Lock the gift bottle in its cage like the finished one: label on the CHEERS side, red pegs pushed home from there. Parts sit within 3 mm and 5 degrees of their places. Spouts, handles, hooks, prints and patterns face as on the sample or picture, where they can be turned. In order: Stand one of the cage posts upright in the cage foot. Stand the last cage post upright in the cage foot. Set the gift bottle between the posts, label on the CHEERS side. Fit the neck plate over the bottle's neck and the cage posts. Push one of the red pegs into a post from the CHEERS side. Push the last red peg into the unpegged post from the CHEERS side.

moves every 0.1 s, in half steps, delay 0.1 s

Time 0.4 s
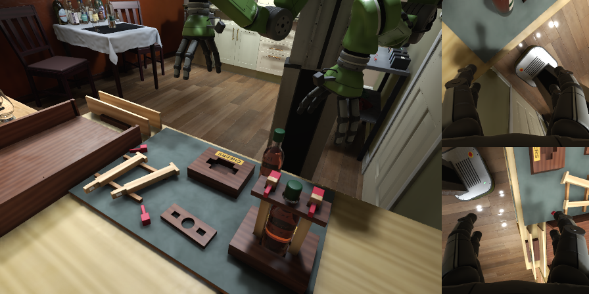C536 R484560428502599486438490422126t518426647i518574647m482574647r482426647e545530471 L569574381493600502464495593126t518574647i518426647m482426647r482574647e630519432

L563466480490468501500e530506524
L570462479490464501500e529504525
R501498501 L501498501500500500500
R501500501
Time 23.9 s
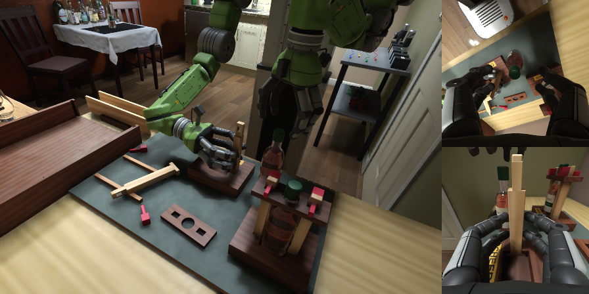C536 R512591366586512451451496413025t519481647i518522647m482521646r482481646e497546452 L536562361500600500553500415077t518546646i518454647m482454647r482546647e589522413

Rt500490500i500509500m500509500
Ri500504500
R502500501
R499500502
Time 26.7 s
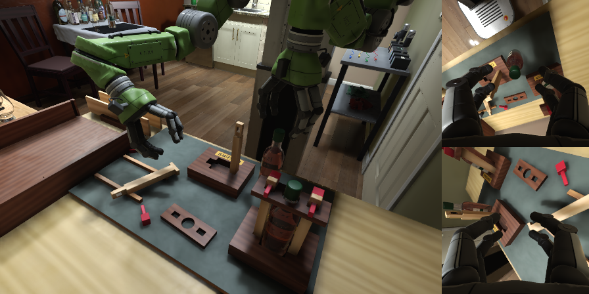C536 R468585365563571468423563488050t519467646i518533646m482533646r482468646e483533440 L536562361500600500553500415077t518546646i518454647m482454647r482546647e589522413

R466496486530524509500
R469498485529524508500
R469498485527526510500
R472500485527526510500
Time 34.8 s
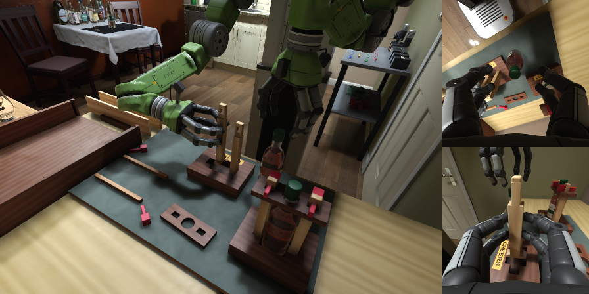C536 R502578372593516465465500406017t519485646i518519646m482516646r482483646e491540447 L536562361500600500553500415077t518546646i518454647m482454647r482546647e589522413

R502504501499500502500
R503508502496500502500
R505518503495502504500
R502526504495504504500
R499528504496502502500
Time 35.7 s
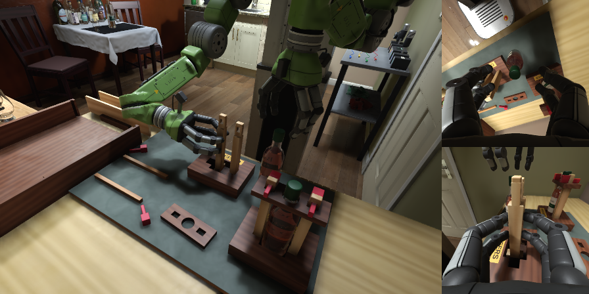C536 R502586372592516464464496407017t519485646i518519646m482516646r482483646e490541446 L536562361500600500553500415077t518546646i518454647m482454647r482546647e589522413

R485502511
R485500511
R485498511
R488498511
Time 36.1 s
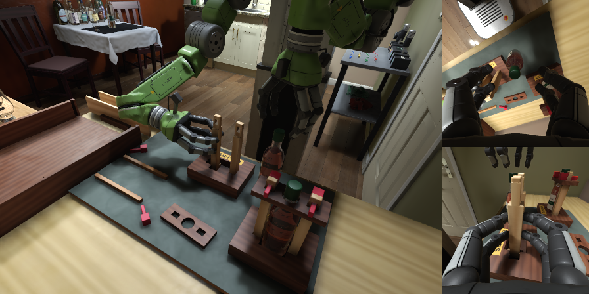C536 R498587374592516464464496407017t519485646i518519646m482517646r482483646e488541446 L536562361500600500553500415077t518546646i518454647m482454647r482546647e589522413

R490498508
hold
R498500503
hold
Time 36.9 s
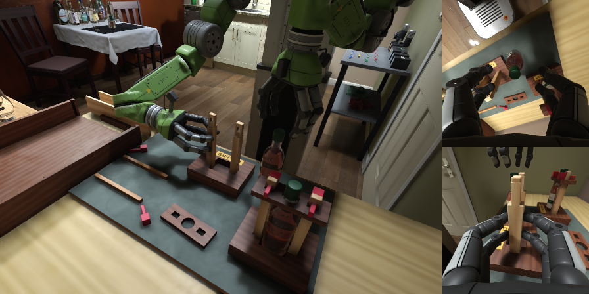C536 R496587375592516464464496407017t519485646i518519646m482517646r482483646e487540446 L536562361499600500553500415077t518546646i518454647m482454647r482546647e589522413

R494496505t500499500i500501500m500501500r500499500 L500534500500502500500i500505500m500505500r500495500
R484496508t500499500i500502500m500501500r500498500 L500546503t500495500i500505500m500505500r500495500
R472494512501502506500t500498500i500502500m500502500r500498500 L500556503t500495500i500505500m500505500r500495500
R464490513504502512500t500498500i500502500m500502500r500498500 L499558502500502500500i500505500m500505500r500495500
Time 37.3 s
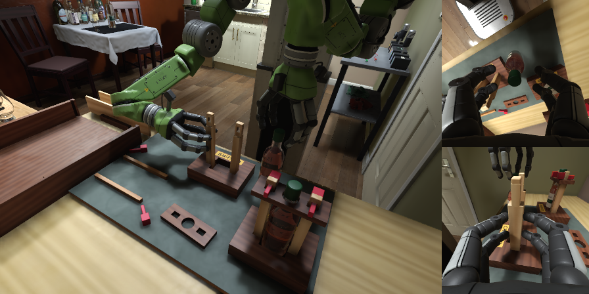C536 R494587376592516464464496407022t519483646i518521646m482519647r482481646e486540446 L535569361500600500552500415065t518540647i518459647m482459647r482541647e589526413

R459490513509504519500t500490500i500508500m500509500r500492500 L499558502t500495500i500505500m500505500r500495500
R461492510513504526500t500485500i500514500m500514500r500486500 L499554502t500495500i500505500m500505500r500495500
R464496502514506532500t500482500i500518500m500518500r500482500 L500546503t500495500i500505500m500505500r500495500
R467498494516506533500t500482500i500519500m500519500r500481500 L502536501t500494500i500505500m500505500r500495500
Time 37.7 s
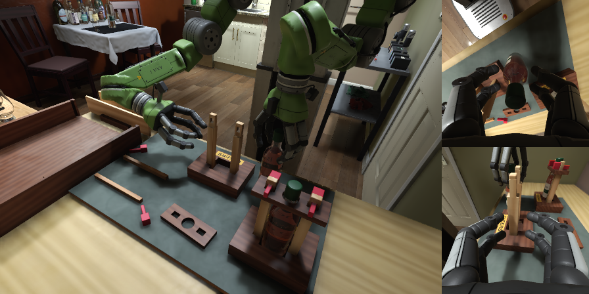C536 R485585379587533462461497408043t519471647i518530647m482528647r482472646e486539448 L535582361500600500551500414052t518533647i518465647m482465647r482535647e590532413

R469500488516506533500i500512500r500487500 L503524502t500494500i500505500m500505500r500495500
R468500483515508535500i500505500 L503512500t500494500i500505500m500505500r500495500
R469504478515508535500i500501500 L502504501t500494500i500505500m500505500r500495500
R470506474515510535500 Lt500499500i500505500m500505500r500495500
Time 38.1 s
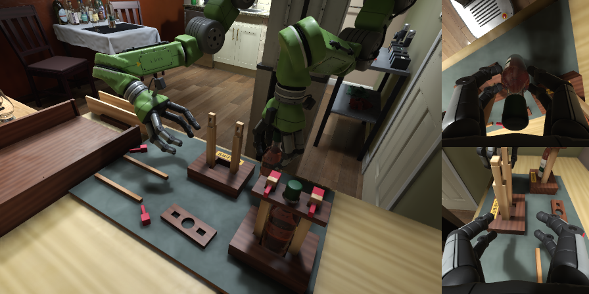C536 R477587376574557463457497410072t519456647i518544647m482544647r482457646e488538449 L535587361500600500552500414040t518526647i518471647m482471647r482529647e590534414

R470508469512510535500 Li500505500m500505500r500495500
R473510466512510535500 Li500505500m500500499r500495500
R472510463512510535500 Lt500493498i500507498m500507498r500493498
R475512463512510535500 Lt500482494i500520493m500521493r500479493
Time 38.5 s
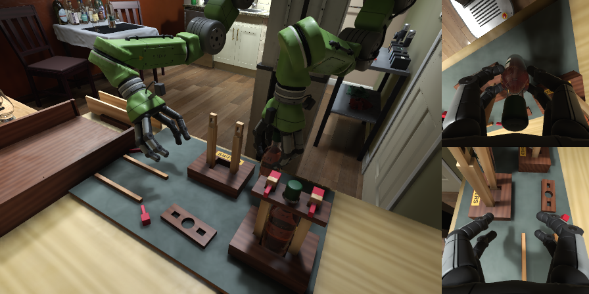C536 R470589369555576465452494412072t519456647i518544647m482544647r482456646e489538447 L535587362500600500552500414036t518526647i518474647m482472647r482526647e590534414

R474514460512512535500 Lt500474489i500533485m500535485r500466484
R474514460512512535500 Lt500473488i500536482m500538482r500463482
R474512460509512536500 Li500536483m500537483
R474514460509512536500 L502498501t499476489r500465483
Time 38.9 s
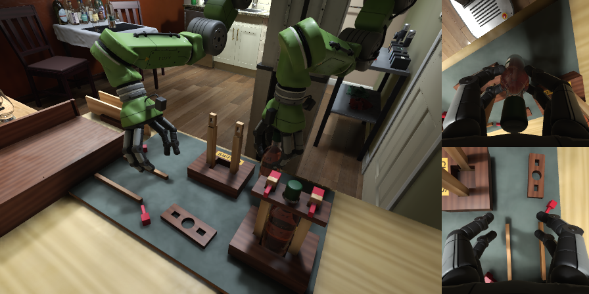C536 R464593360532590469448489415072t519456647i518544647m482544647r482456646e490538443 L535587361500600500552500414030t519521646i518476646m482475646r482524646e591535414

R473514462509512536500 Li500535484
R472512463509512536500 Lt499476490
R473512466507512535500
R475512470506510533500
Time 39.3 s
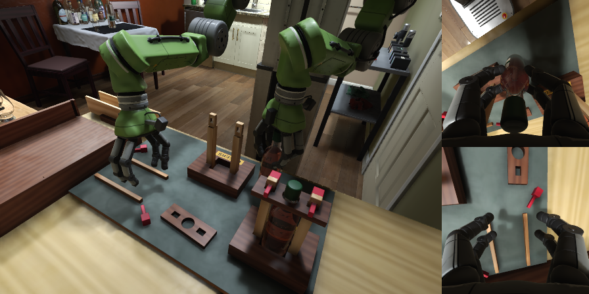C536 R457596352506596474444481419072t519456647i518544647m482544647r482456646e491537437 L535587361500600500552500414030t519521646i518476646m482475646r482524646e591535414

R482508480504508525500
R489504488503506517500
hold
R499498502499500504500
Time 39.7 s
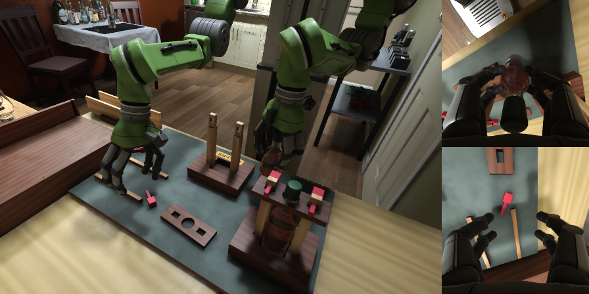C536 R453598348490597477444475421072t519456647i518544647m482544647r482456646e492536433 L535587361500600500552500414030t519521646i518476646m482475646r482524646e591535414

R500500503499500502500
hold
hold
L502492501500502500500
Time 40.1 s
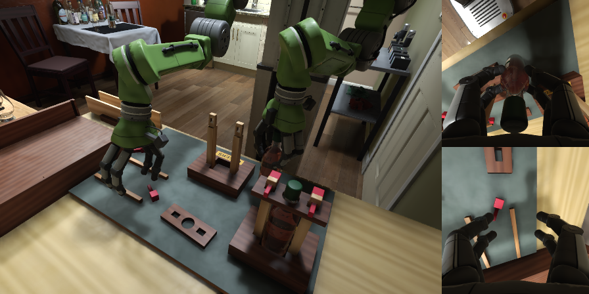C536 R453598348489597476444474421072t519456647i518544647m482544647r482456646e493536433 L535587361500600500552500414030t519521646i518476646m482475646r482524646e591535414

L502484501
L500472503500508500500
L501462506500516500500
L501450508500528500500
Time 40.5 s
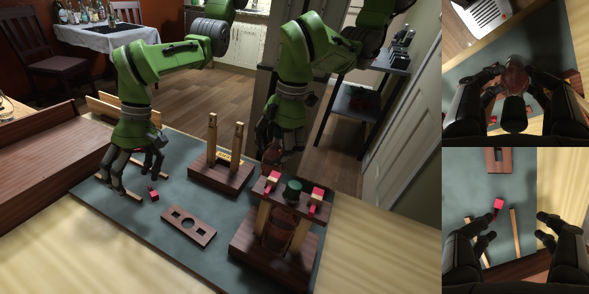C536 R453598348489597476444474421072t519456647i518544647m482544647r482456646e493536433 L535584362500600500548500412030t519521646i518476646m482475646r482524646e591534414

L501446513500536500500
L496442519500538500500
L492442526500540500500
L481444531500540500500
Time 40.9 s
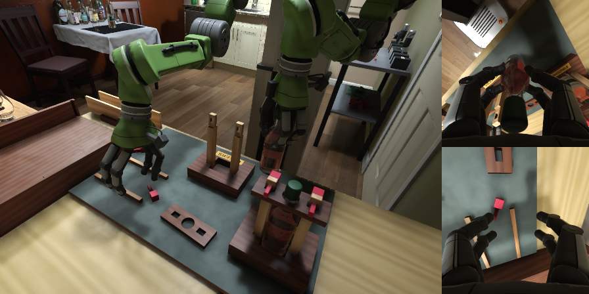C536 R453598348489597476444474421072t519456647i518544647m482544647r482456646e493536433 L535573364500600500525500403030t519521646i518476646m482475646r482524646e591529414

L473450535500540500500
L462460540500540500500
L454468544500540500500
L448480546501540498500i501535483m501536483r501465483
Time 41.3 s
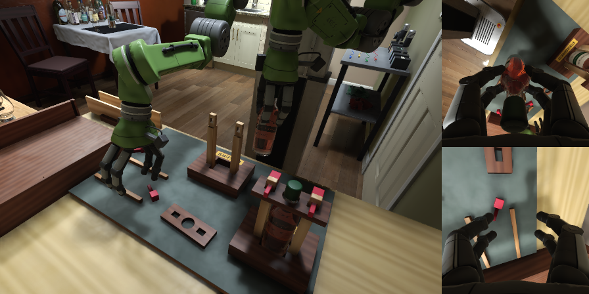C536 R453598348489597476444474421072t519456647i518544647m482544647r482456646e493536433 L528564372500600500496500400030t520521646i518476646m482475646r482524646e590523414

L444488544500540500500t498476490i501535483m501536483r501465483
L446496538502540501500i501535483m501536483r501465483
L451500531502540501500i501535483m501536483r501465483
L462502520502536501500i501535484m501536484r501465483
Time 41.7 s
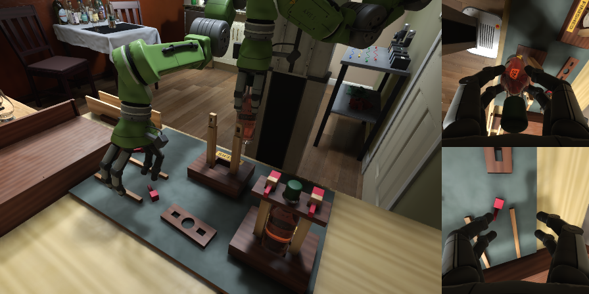C536 R453598348489597476444474421072t519456647i518544647m482544647r482456646e493536433 L517562380501600500467501405030t519522646i518476646m482475646r482524646e584520412

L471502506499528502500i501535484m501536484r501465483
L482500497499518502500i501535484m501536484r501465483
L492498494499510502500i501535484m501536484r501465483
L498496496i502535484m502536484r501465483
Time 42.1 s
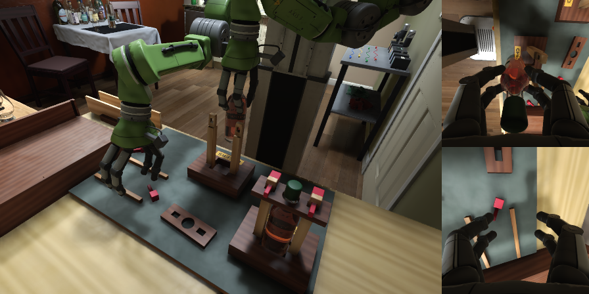C536 R453598348489597476444474421072t519456647i518544647m482544647r482456646e493536433 L511563381501600500451500413030t519522646i518476646m482475646r482524646e579520411

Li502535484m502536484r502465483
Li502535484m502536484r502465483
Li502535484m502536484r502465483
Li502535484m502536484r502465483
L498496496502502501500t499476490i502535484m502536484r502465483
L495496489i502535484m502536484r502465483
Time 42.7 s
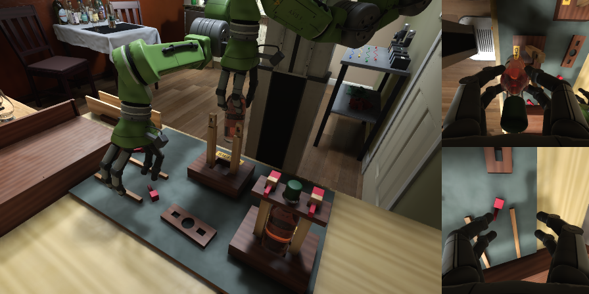C536 R453598348489597476444474421072t519456647i518544647m482544647r482456646e493536433 L511563380500600500450500413030t519522646i518476646m482475646r482524646e579520411

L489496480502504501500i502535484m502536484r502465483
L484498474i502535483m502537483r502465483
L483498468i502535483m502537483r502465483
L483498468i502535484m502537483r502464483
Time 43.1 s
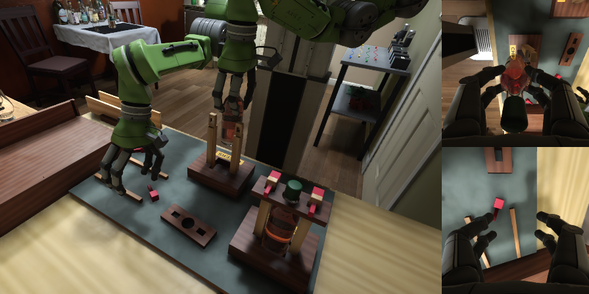C536 R453598348489597476444474421072t519456647i518544647m482544647r482456646e493536433 L509563377500600501448501414030t519522646i518476646m482475646r482524646e576519408

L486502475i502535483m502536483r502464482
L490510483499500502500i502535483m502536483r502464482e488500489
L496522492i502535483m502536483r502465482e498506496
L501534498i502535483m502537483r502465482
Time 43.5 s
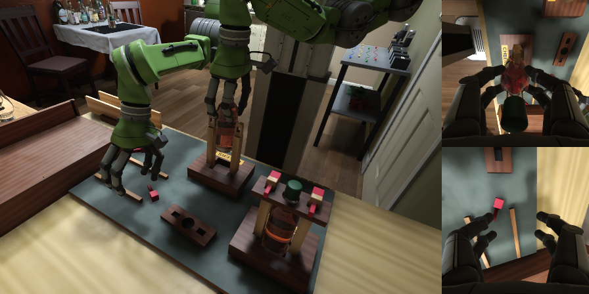C536 R453598348489597476444474421072t519456647i518544647m482544647r482456646e493536433 L505564371500600501448501415030t519522646i518476646m482475646r482524646e572519405

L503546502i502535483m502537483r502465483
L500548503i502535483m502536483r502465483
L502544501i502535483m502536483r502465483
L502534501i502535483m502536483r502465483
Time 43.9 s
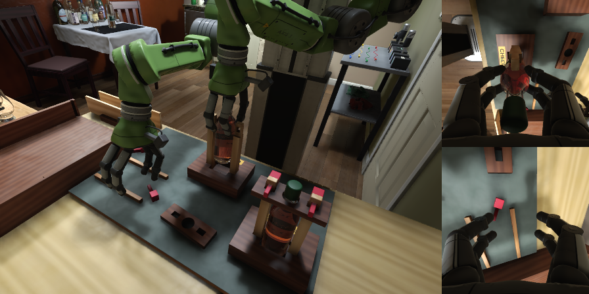C536 R453598348489597476444474421072t519456647i518544647m482544647r482456646e493537433 L505572370499600501448501415030t519522646i518476646m482475646r482524646e572523406

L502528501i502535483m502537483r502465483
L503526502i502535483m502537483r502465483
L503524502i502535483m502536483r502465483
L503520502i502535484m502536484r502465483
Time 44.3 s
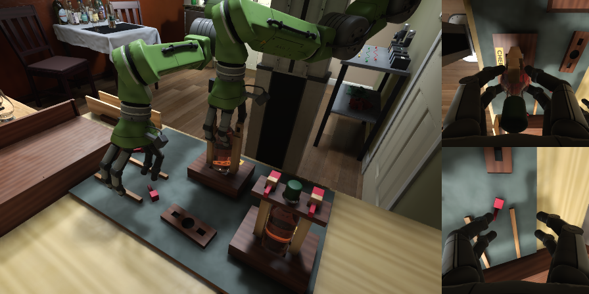C536 R453598348489597476444474421072t519456647i518544647m482544647r482456646e493537433 L505581370499600501448501415030t519522646i518476646m482475646r482524646e573526406

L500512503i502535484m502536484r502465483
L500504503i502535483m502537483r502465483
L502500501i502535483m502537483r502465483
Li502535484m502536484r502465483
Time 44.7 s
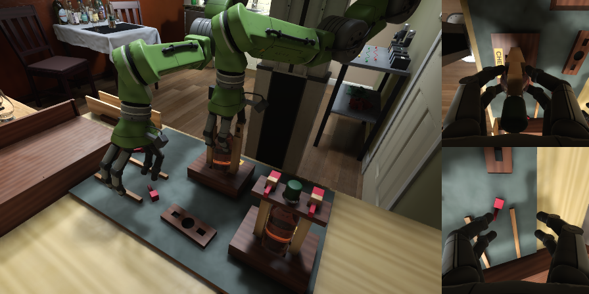C536 R453598348489597476444474421072t519456647i518544647m482544647r482456646e493537433 L505584370499600501448500415030t519522646i518476646m482475646r482524646e573527406

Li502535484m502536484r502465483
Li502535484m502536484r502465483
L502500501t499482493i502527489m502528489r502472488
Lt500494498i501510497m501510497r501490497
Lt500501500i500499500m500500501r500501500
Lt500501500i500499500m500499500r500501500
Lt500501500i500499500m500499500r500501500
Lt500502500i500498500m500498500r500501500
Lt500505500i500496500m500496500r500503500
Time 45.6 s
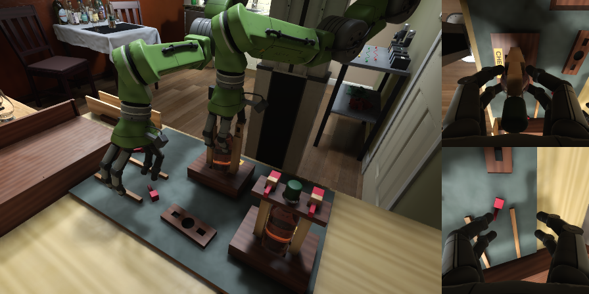C536 R453598348489597476444474421072t519456647i518544647m482544647r482456646e493537433 L505584370499600501448500415034t519524646i518474646m482473646r482526646e573528406

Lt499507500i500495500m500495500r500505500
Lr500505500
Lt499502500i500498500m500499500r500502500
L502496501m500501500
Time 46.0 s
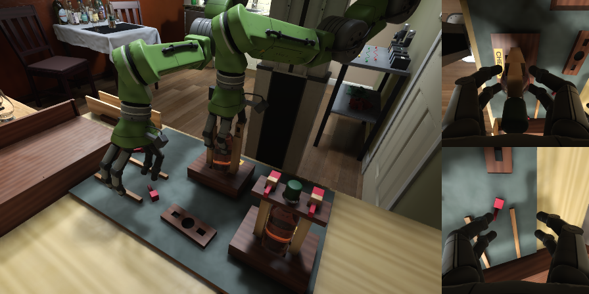C536 R453598348489597476444474421072t519456647i518544647m482544647r482456646e493537433 L505585370499600501448500415045t519530646i518470646m482468646r482531646e573528406

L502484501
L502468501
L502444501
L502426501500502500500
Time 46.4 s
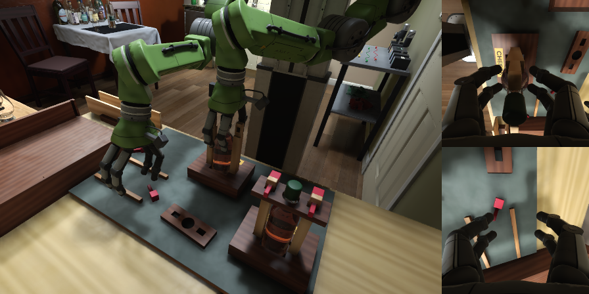C536 R453598348489597476444474421072t519456647i518544647m482544647r482456646e493537433 L505581370499600501448500415046t518531646i518469646m482469646r482531646e573527406

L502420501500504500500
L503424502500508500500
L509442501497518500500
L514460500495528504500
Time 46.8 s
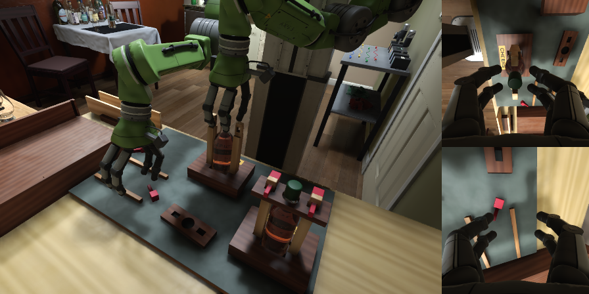C536 R453598348489597476444474421072t519456647i518544647m482544647r482456646e493537433 L505568370499600501446500416046t518530646i518469646m482469646r482531646e572520406

L523476499492534504500
R504496501 L531482497492538504500
R516494494503500500500e500496497 L538488498490540503500e534508514
R530492485507500497500e503492478 L544490497490540503500e537516516
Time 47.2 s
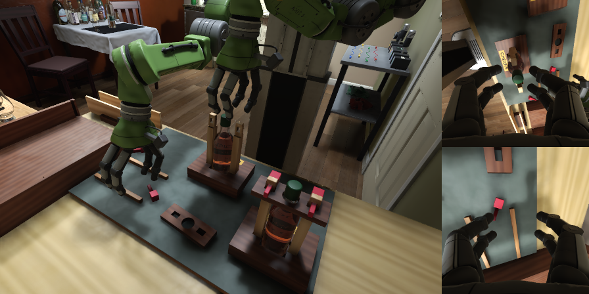C536 R453598348489597476444474421072t519456647i518544647m482544647r482456646e493537433 L509560370495600497428494431046t518530646i518469646m482469646r482531646e577517408

R554484469510500497500 L548494495490538503500e542514520
R573476456512500494500 L549498496490538503500
R587470449513500492500 L554504496490538500500
R591470447516500492500 L557508496490538500500
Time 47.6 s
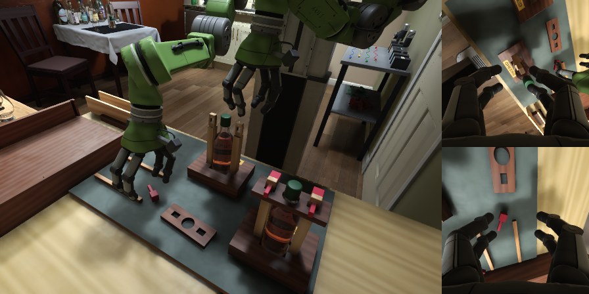C536 R463595342491598482443480420072t519456647i518544647m482544647r482456646e494533426 L518558368491599491412488454046t518530646i518469646m482469646r482531646e586520412

R587480449517500493500 L558510494489538502500
R579496453517500493500 L558514497489538502500
R559518465515500493500 L560518498488540499500
R537530479510500492500 L561518497487538498500
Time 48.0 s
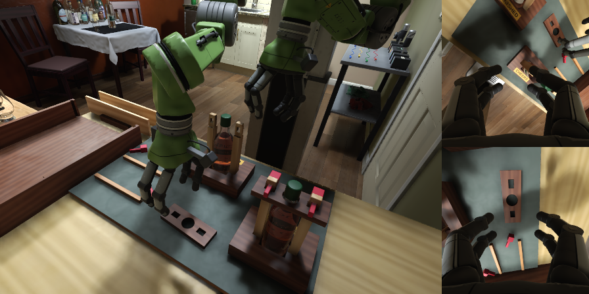C536 R479591333496600493442492419072t519456647i518544647m482544647r482456646e498523411 L528560367487598488404484478046t518530646i518469646m482469646r482531646e597521420

R517532493506500495500 L561518497487536498500
R506522499 L558514497488532499500
L546510501491526499500
R499502504 L532506500494518498500
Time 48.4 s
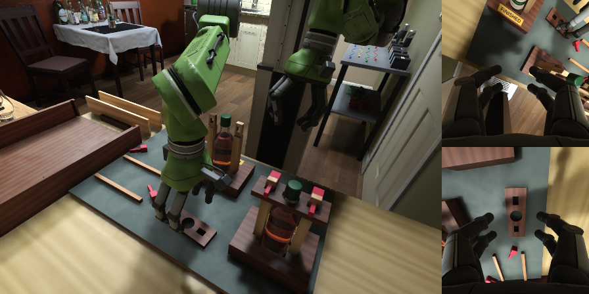C536 R486598328500600501442500418072t519456647i518544647m482544647r482456646e498517403 L542564365483597483402484509046t518530646i518469646m482469646r482531646e606521429

L516502502
hold
hold
hold
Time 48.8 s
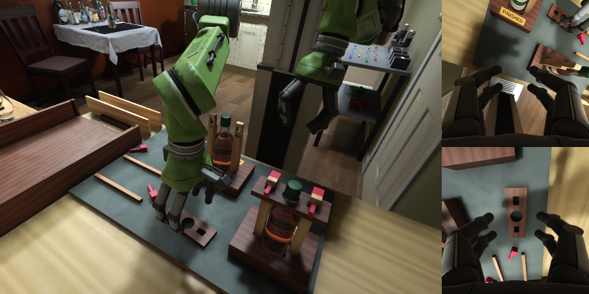C536 R486598329500600500442500418072t519456647i518544647m482544647r482456646e498518403 L546565365482597481403485517046t518530646i518469646m482469646r482531646e608521433

hold
hold
hold
R498498503
R498498503
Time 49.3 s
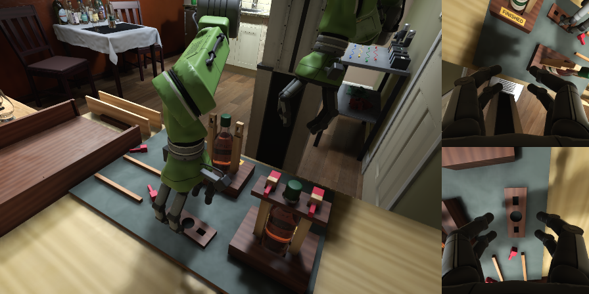C536 R486598328500600500442500418072t519456647i518544647m482544647r482456646e498518403 L546565365482597481403485517046t518530646i518469646m482469646r482531646e608521433

hold
hold
R500506503t500505500i500495500m500495500r500505500
R500516503
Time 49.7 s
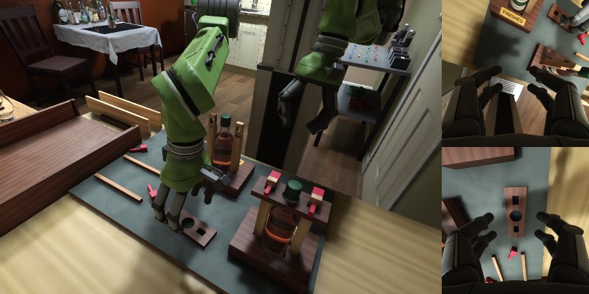C536 R486598329500600500442500418072t519456647i518544647m482544647r482456646e498518403 L546565365482597481403485517046t518530646i518469646m482469646r482531646e608521433

R502528501t500505500i500495500r500505500
R500536500t500505500i500495500m500495500r500505500
R500538500t500505500i500495500m500495500r500505500
R499534502t500505500i500495500m500495500r500505500
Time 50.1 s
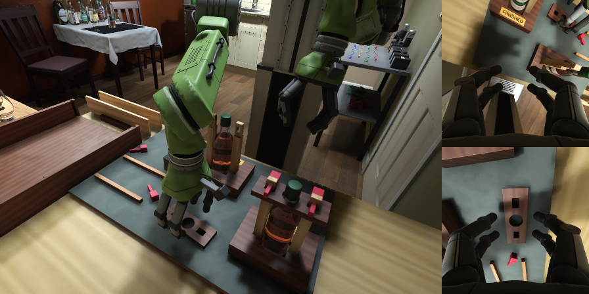C536 R486605328500600500442500418059t519463647i518538647m482538647r482462646e498516401 L546565365482597481403485517046t518530646i518469646m482469646r482531646e608521433

R500522503t500505500i500495500m500495500r500505500
R500512503t500505500i500495500m500495500r500505500
Rt500505500i500495500m500495500r500505500 L499498504
Rt500505500i500495500m500495500r500505500
